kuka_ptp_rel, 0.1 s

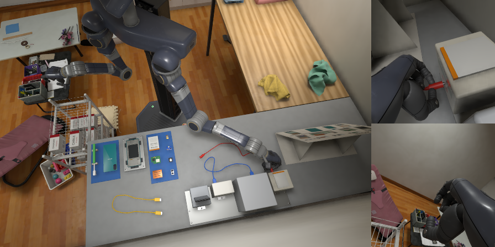R joints 71 -3 -63 133 -49 -79 36, 376 -402 188, 25 -44 -86, 42 -75 50, 17, tips 17 25 106, 17 69 108, 7 43 74, -10 40 66, -21 39 60. L joints 78 47 18 49 -26 -52 58, 100 863 44, 30 33 -89, 74 -68 0, 0, tips 14 -35 105, 18 -56 108, 7 -45 63, -10 -43 55, -22 -42 51. Torso joints 575. Base. Camera 537 624 1157, -34 -24 -91, -55 83 -1

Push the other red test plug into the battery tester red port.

R: PTP_REL {A1 -0.03, A2 0.02, A3 -0.04, A4 0.00, A5 -0.05, A6 -0.05, A7 0.03}
R: GRIP(17.1)
L: PTP_REL {A1 0.04, A2 0.15, A3 -0.02, A4 -0.33, A5 -0.08, A6 0.14, A7 0.10}
L: GRIP(0.0)
